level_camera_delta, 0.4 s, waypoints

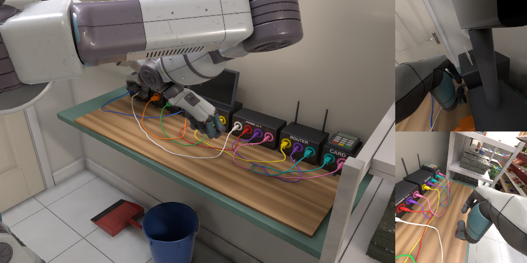R 28 583 971, 20 96 19, 74 -2 -67, 13, tips 24 35 133, 26 82 135, 9 54 93. L -271 674 1474, -8 94 34, 80 26 -53, 3, tips 24 -41 133, 28 -73 136, 9 -56 78. Base. Camera 730, 0 51 86, 100 0 0

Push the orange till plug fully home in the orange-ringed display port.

R500499500500500500501t500500500i500500500m500500500 L495471470498500490511t500506500i498490499m500501513 B500500500
